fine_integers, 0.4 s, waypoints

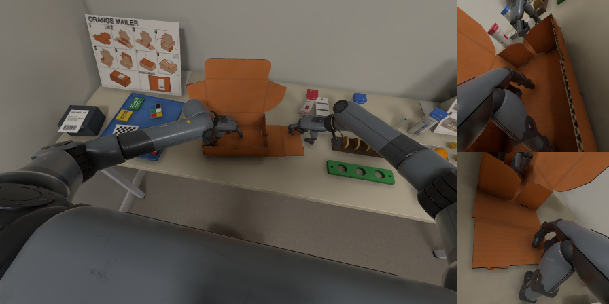R 625 -188 2, 2 10 -99, 41 91 10, 28, tips 17 16 108, 27 77 109, 6 44 75, -13 40 66. L 550 109 15, 6 1 -100, -56 83 -3, 72, tips 17 15 121, 29 -103 124, 6 -44 75, -13 -40 67. Base. Camera 109 13 671, 49 10 -87, 21 -98 0
62526,-18811,202,-6513,-30676,-1619,2805,1735,1586,10776,2674,7696,10861,560,4385,7524,-1312,4031,6627,54953,10879,1460,-8988,29451,-149,7242,1667,1547,12053,2875,-10297,12413,560,-4393,7484,-1312,-4042,6681,0,0,0

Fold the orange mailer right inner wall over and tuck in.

62464,-17357,-138,-6492,-30644,-1671,2898,1742,1492,10765,2682,7702,10856,560,4361,7473,-1314,4032,6657,54777,11223,-261,-8998,29529,-18,5748,1773,684,12260,2695,-8989,12652,560,-4391,7458,-1293,-4044,6670,1,-1,2
